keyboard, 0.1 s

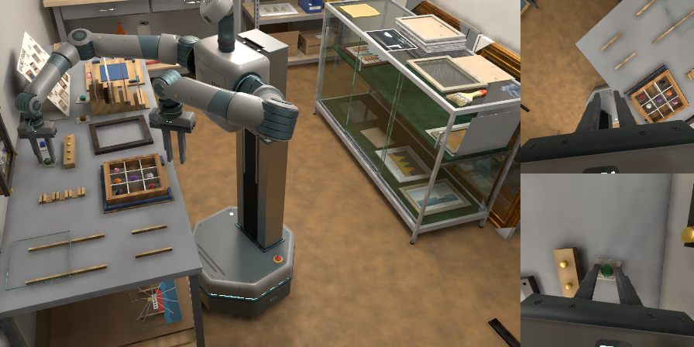R -836 1168 1517, 0 100 0, -100 0 -9, 38. L -248 908 1197, 0 100 0, -98 0 21, 31. Base. Camera 1190, 1 63 78, 100 -2 0

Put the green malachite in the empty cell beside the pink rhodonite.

-
